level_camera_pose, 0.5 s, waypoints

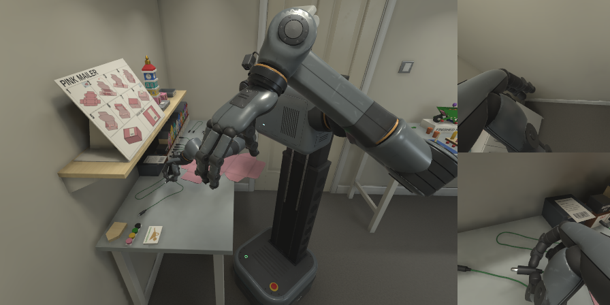R -281 644 831, -27 89 -37, -69 9 72, 0, tips 16 33 107, 24 53 109, 6 45 64, -14 43 56. L 3 220 343, 0 100 0, 79 0 61, 96, tips 17 13 122, 29 -106 123, 6 -107 125, -18 -107 121. Base. Camera 743, 0 51 86, 100 0 0
R430661458473589463431509572000t500500500i500500500m500500500r500500500 L501555336500600500579500561096t500500500i500500500m500500500r500500500 B500500500

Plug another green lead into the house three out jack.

R447650469471590466439510579000t503510496i499489493m500500501
